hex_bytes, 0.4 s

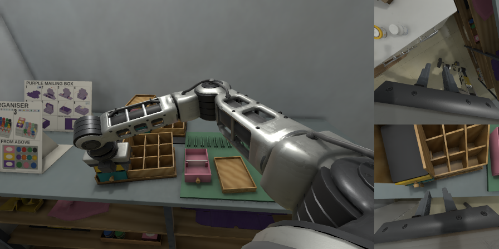R -222 384 357, -5 92 38, 99 1 11, 29. L -495 201 -56, 0 100 0, 74 0 68, 30. Base. Head -43 31. Camera 1359, 0 52 85, 100 0 0

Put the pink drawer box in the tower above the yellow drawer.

717D757FD7E980580FB65800800800800800800BA2800800800800800
